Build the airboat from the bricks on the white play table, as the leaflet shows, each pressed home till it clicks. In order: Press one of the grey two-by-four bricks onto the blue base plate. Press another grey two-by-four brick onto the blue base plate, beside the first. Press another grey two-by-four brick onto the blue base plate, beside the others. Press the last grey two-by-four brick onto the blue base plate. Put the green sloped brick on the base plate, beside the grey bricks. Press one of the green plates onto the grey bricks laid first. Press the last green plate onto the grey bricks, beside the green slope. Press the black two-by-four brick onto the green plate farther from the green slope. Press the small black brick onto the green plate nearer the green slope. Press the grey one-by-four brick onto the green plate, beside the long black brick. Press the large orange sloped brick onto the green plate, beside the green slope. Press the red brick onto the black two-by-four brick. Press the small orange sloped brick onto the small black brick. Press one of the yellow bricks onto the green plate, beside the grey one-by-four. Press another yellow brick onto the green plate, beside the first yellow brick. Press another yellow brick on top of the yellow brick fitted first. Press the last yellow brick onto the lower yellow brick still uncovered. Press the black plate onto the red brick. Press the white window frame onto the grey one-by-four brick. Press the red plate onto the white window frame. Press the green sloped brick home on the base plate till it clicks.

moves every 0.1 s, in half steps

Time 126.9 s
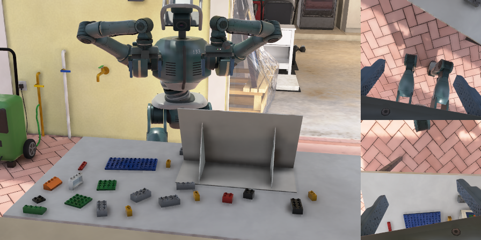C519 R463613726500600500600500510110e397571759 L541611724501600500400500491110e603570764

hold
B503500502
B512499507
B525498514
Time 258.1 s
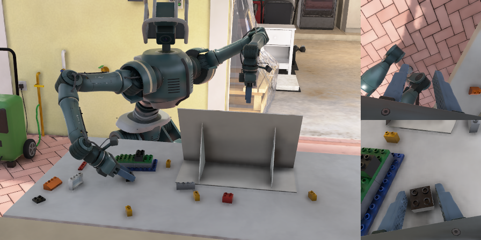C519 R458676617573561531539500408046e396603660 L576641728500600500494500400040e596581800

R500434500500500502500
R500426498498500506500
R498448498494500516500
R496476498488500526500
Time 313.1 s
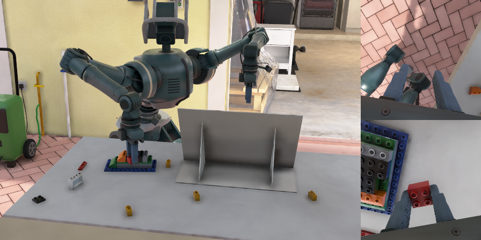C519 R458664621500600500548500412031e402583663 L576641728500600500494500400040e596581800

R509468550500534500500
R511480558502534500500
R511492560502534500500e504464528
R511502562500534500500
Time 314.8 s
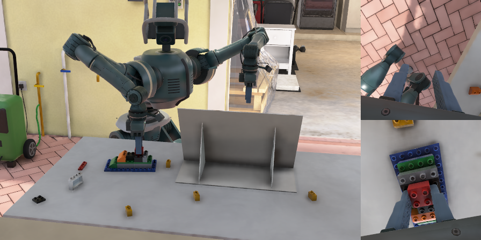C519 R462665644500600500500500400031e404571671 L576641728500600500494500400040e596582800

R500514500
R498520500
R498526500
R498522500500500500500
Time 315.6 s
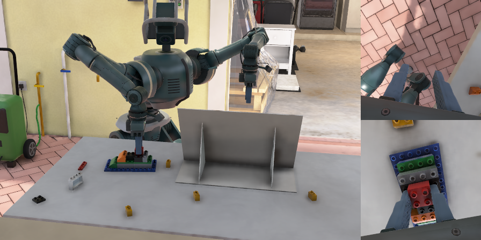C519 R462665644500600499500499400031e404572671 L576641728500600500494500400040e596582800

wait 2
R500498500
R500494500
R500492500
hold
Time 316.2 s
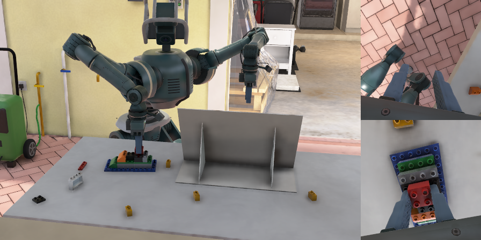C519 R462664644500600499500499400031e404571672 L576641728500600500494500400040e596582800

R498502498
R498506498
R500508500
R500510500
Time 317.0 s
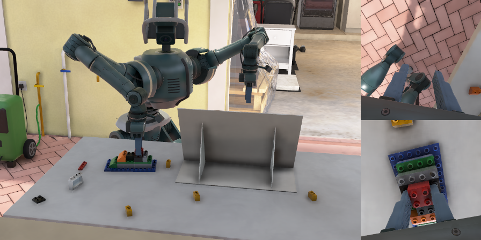C519 R462666644500600499500499400031e404572671 L576641728500600500494500400040e596582800

R500510500
R500500500
R500498500
hold
hold
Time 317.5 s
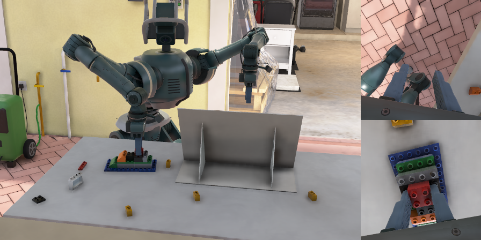C519 R462666644500600499500499400031e404572671 L576641728500600500494500400040e596582800

hold
R500500500
R500502500500500500510
R500502500500500500509
hold
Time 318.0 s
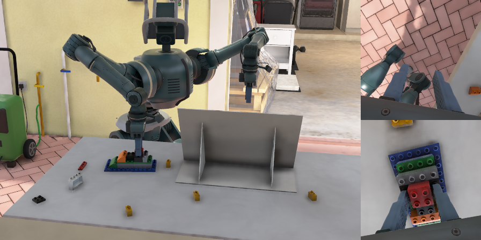C519 R462666644500600499500499400040e404572671 L576641728500600500494500400040e596582800

hold
R500496502
R498476504500500498500
R494450508500500496500
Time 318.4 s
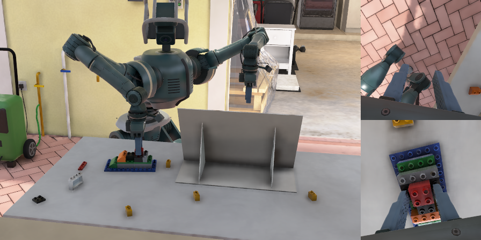C519 R462665644501600499500499400040e403571672 L576641728500600500494500400040e596582800

R482430524502498488500
R470420540504494480500
R465424548506492474500
R467438548510492468505e423558605
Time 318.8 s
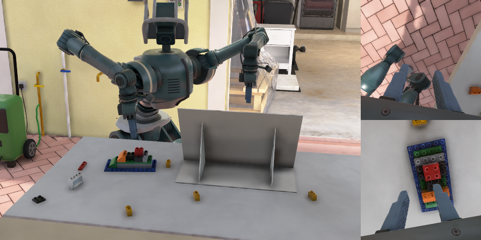C519 R456649652514599501503501400040e392571693 L576641728500600500494500400040e596582800

R476462540512490466500e429584573
R488484532512488466500e444590545
R504506526512486470500e462580516
R520522522512482470500e478562494
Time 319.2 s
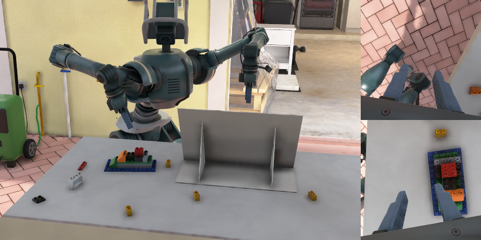C519 R454644659538592511513507401045e379589705 L576641728500600500494500400040e596582800

R544534518514480472500e490546464
R564540515514480476500
R584538515512480484500
R596532515508482492500
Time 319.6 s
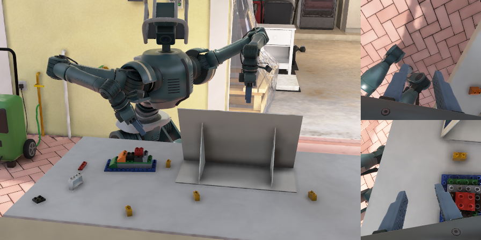C519 R464651662550583525527512404045e379597692 L576641728500600500494500400040e596582800

R602528515506488502500
R604524515502492508500
R606520517498494512500
R604516515496496514500
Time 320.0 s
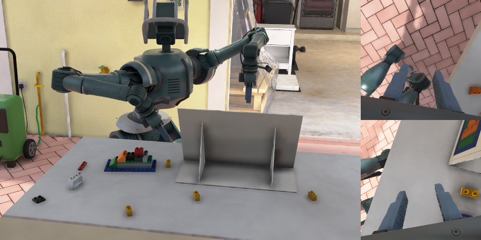C519 R489657666544584532536516408045e392605665 L576641728500600500494500400040e596582800

R602516515494500518500
R602518515492502520500
R602518515488504522500e659594416
R600518515486506524500
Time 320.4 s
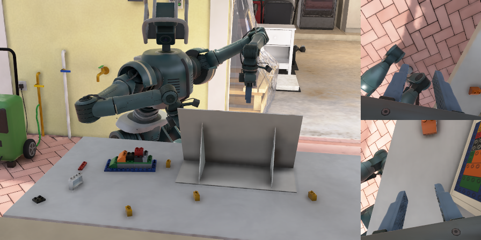C519 R510661669531591527533517407045e421626643 L576641728500600500494500400040e596581800

R598522515482508526500e672540460
R596526515480510526500e670522480
R592524513480512526500
R584524513480512524500
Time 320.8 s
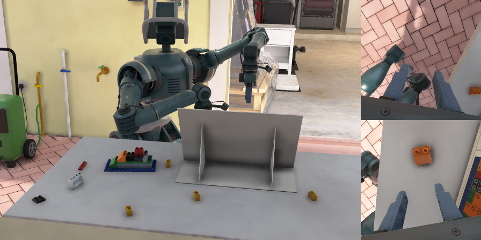C519 R531666671514598513523510403045e457632638 L576641728500600500494500400040e596581800

R570522511480510522500
R554518507484508516500e584486517
R536512504490504510500e554476511
R522506502494502506500e530478506
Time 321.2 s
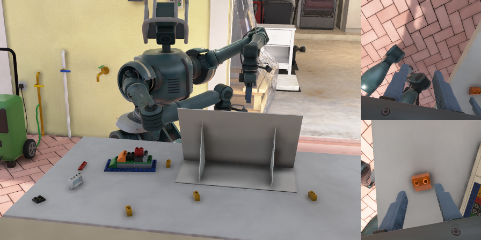C519 R543670673502600502517502401045e476630641 L576641728500600500494500400040e596581800

R510504500496502502500
hold
R500500500
hold
R500502500
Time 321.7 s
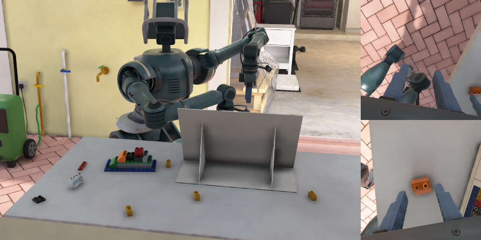C519 R544670673500600500516500401045e478628641 L576641728500600500494500400040e596582800

R496514498
R492526496500498500500
R494532498
R498532500
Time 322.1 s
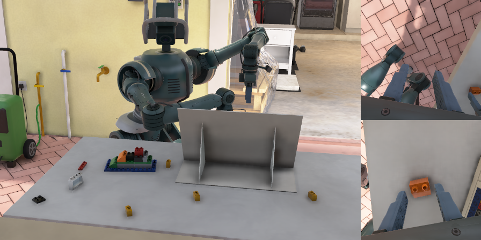C519 R544675672500600500517500401045e477631641 L576641728500600500494500400040e596582800

R500526500
R500520500
R500512500
hold
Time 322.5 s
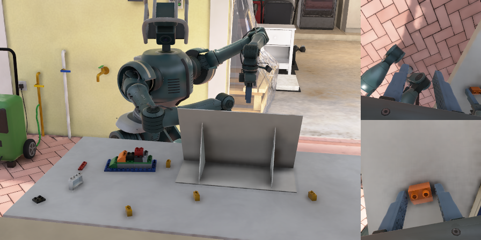C519 R544679673500600500517500401045e476633642 L576641728500600500494500400040e596582800

hold
R500500500500500500460
R500500500500500500460
R500500500500500500460
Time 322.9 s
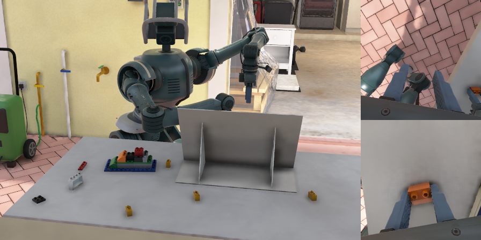C519 R544679673500600500517500401032e476633642 L576641728500600500494500400040e596582800

hold
R500496500
R498474500
R496448498500502500500
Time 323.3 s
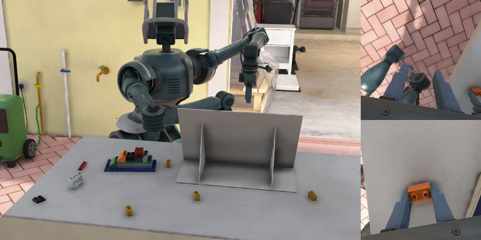C519 R543676673500600500517500401031e476632641 L576641728500600500494500400040e596582800

R484424494500504500500
R468412488500504500500e476440484
R446418483500504500500e450432479
R428434475502504500500e426440479
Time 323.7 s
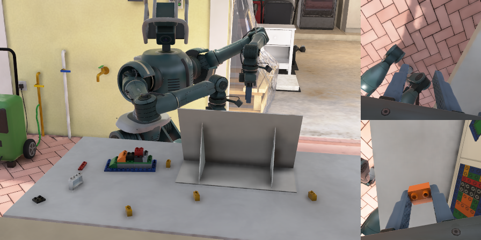C519 R537660670501600499514499401031e471621638 L576641728500600500494500400040e596582800

R410460471502506502500e408462481
R402480469e396482489
R398494467500504502500
R400498467500504500500
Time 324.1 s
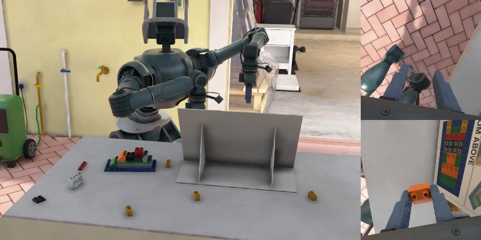C519 R514655663501600500510500401031e449616636 L576641728500600500494500400040e596582800

R398500465500506500500
R398500465500506502500
R398502467500504502500
R398500467500504502500
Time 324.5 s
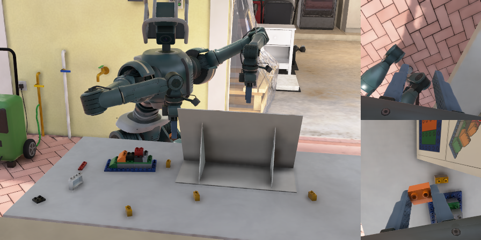C519 R494655657501600500507500400031e423616641 L576641728500600500494500400040e596581800

R400500467500504502500
R398500467500504502500
R398502467500506500500
R402502467
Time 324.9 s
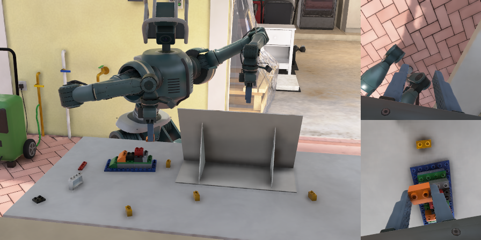C519 R470655649501600500503500400031e399614656 L576641728500600500494500400040e596581800

R412506471500504502500
R422512475500504502500
R446516483
R468518488500502500500e480504528
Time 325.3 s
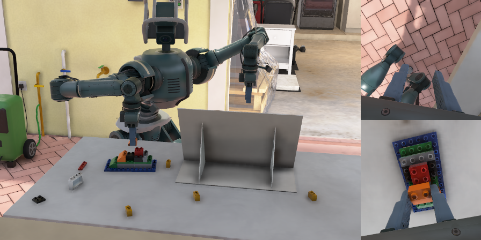C519 R456658645500600500501500400031e387612670 L576641728500600500494500400040e596581800

R486512494
hold
hold
R496506500
R494514498498502500500
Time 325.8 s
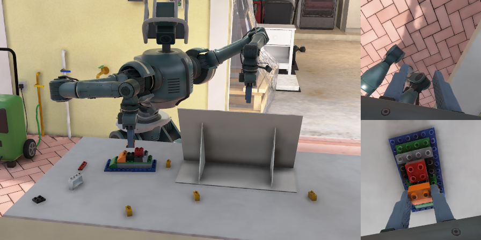C519 R454659644500600500500500400031e386613672 L576641728500600500494500400040e596581800

R494516498
R498516500
R502516500
R502518500
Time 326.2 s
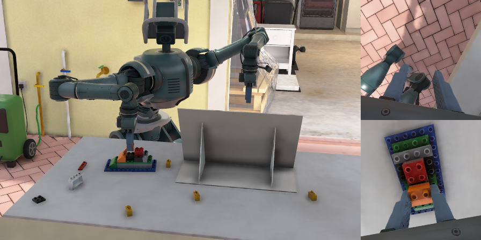C519 R454663644500600499499499400031e385613673 L576641728500600500494500400040e596581800

R502518500
R502516500
R500512500
R500510500
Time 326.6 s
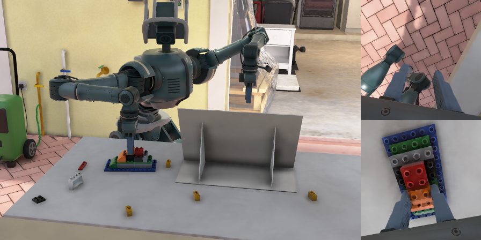C519 R454666644500600499499499400031e385612673 L576641728500600500494500400040e596581800

R500514500
R500520500
R500526500
R500530500
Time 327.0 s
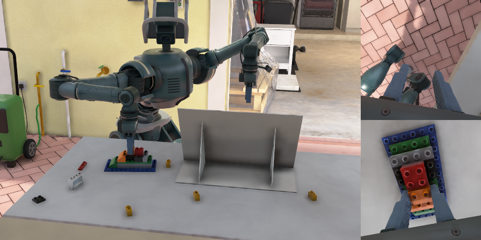C519 R454666644500600499499499400032e385612673 L576641728500600500494500400040e596581800

R500520500
R498502500
R498492500
hold
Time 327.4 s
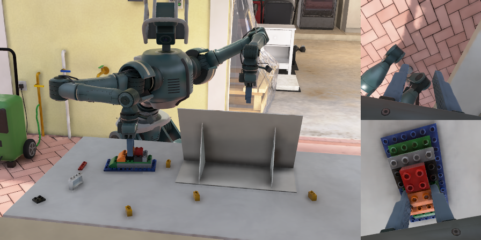C519 R454667644500600499499499400031e385612673 L576641728500600500494500400040e596582800

hold
hold
R500506500
R500514500
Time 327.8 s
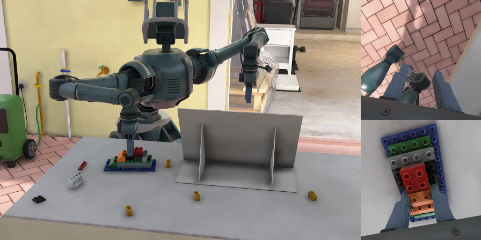C519 R454668644500600499499499400031e385612673 L576641728500600500494500400040e596581800

R500518500
R500522500
hold
R500520500
R500508500
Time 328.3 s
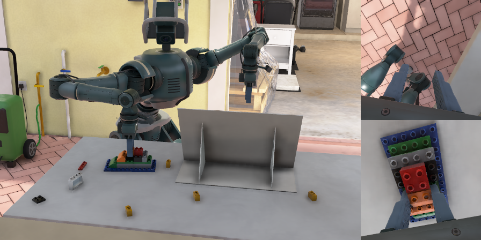C519 R454668644500600499499499400031e385612673 L576641728500600500494500400040e596581800

R500494500
R500492500
hold
hold
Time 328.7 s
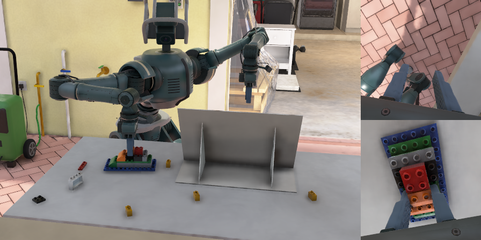C519 R454667644500600499499499400031e385612673 L576641728500600500494500400040e596581800

hold
hold
R500500500500500500510
R500500500500500500507
hold
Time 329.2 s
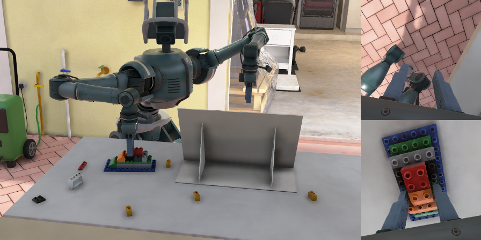C519 R454667644500600499499499400038e385612673 L576641728500600500494500400040e596581800

hold
R500498500
R502488500
R502476500e500508498
R500470500e500510498
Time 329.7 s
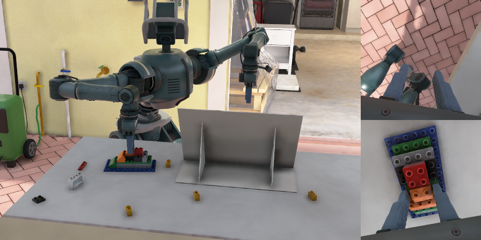C519 R454664644500600499499499400038e385612673 L576641728500600500494500400040e596582800

R500470498
R506480500
R510494500
R508500500
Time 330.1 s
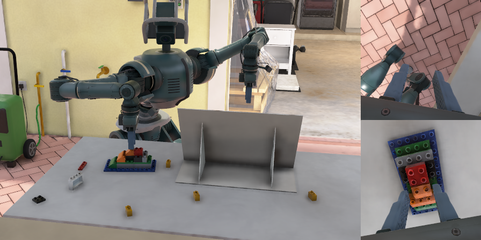C519 R456660644500600499499499400038e386613672 L576641728500600500494500400040e596581800

R502500500502500500500
hold
R500500500500500500474
hold
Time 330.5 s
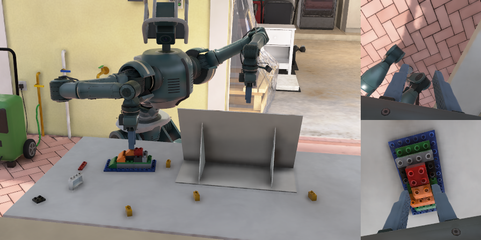C519 R456660644500600500499500400031e386613671 L576641728500600500494500400040e596581800

hold
hold
hold
hold
R500502500
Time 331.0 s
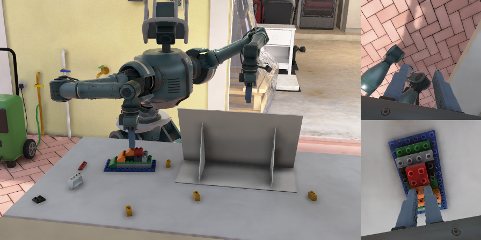C519 R456660644500600500499500400012e386613671 L576641728500600500494500400040e596581800

R500506500
R500512500
R500516500
R500516500
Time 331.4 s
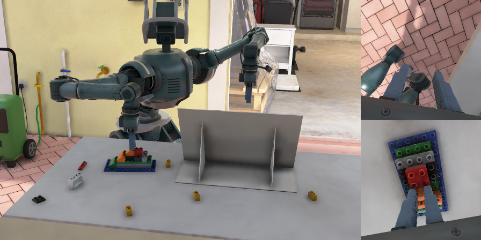C519 R456662644501600500499500400013e386613671 L576641728500600500494500400040e596581800

R498520498
R498524498
R498526498
R498522498
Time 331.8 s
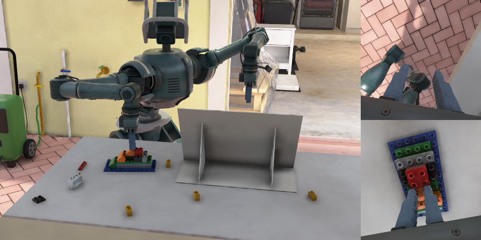C519 R456662644501600499499499400013e386612672 L576641728500600500494500400040e596581800

R498506498
R498490500
R498486500
R500488500
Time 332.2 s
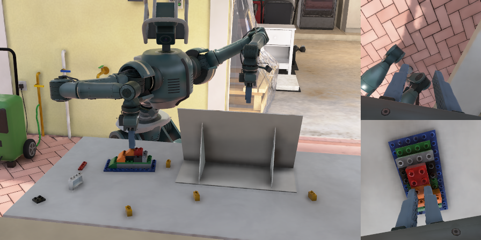C519 R456660644500600500499500400012e386613671 L576641728500600500494500400040e596582800

hold
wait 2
R502498498
R516492484500510500500
R530484468500520500500
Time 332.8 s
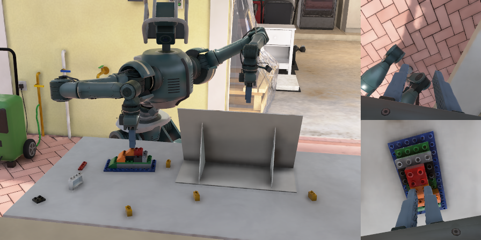C519 R457659643500600500497500400012e388613670 L576641728500600500494500400040e596581800

R545486452500528500500
R555492441500534500516
R561496433500538500500
R561498433500538500500
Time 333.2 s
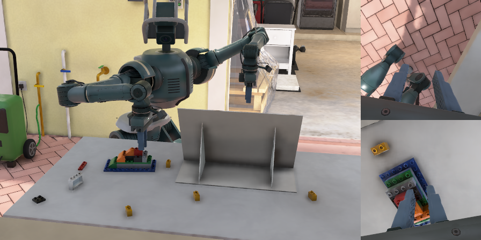C519 R466657632500600500476500403020e399614656 L576641728500600500494500400040e596581800

R559500435500538500500
R559502435498538500500
R559502435498536502500
R559500435498536500500
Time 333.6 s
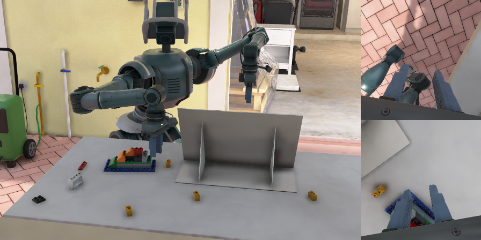C519 R479657618500600500450500413028e414617646 L576641728500600500494500400040e596581800

R561500433498538500500e574504463
R559500435498536500500e576500469
R561500433498536500500e580500473
R559502433498536500500e582498477
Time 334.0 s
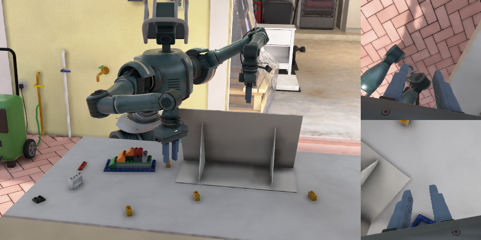C519 R494657602500600501426500433028e431618639 L576641728500600500494500400040e596581800

R559504433498538500500
R559506435498538500500
R557516437498536500500
R553528439498536500500
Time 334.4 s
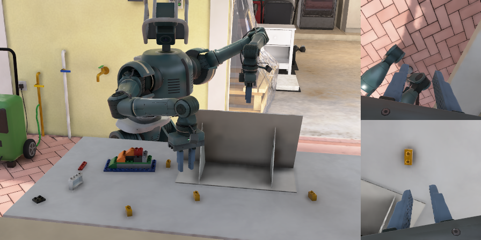C519 R505658590500600501412500453028e451617636 L576641728500600500494500400040e596582800

R545544450498534500500
R532554464496532500500
R516552478496524500500
R506540490498516500500
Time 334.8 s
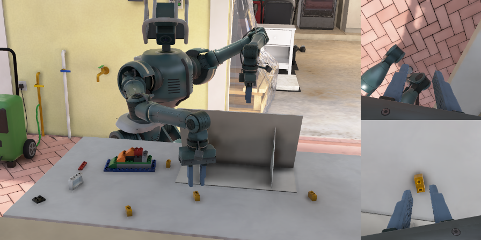C519 R514669581500600500403500477028e465620637 L576641728500600500494500400040e596582800

R502522496498510500500
hold
hold
hold
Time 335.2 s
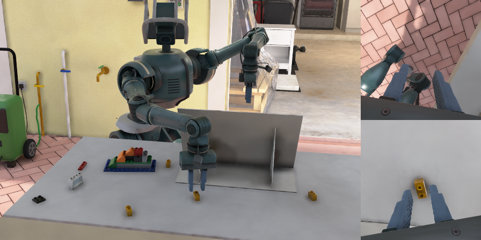C519 R514671580500600500402500482028e466621637 L576641728500600500494500400040e596582800

R500522502 L516492514
R502542502 L534484532
R500538502 L557486547
R500522500500500500472 L571492559
